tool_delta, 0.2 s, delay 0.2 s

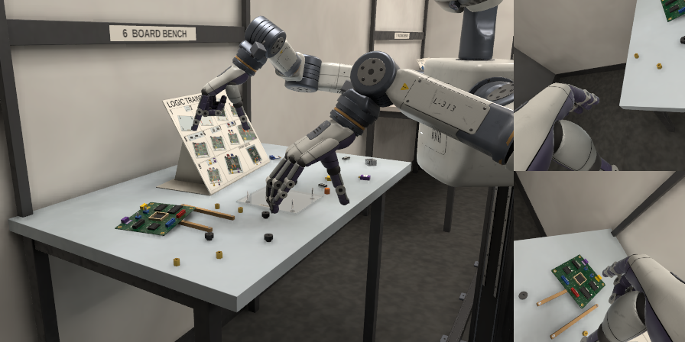R -85 191 1080, 0 100 0, -100 0 -3, 72, tips 15 -12 123, 15 106 124, 6 44 75, -10 40 66, -21 39 60. L 85 258 750, 2 100 2, 100 -3 7, 96, tips 15 12 123, 21 -106 124, 4 -106 125, -13 -107 122, -28 -104 102. Base. Camera 433, 0 27 96, 100 0 0

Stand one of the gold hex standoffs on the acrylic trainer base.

R500500499500500500499t500500500i500500500m500500500r500500500l500500500 L532498513503498504500 B500500500
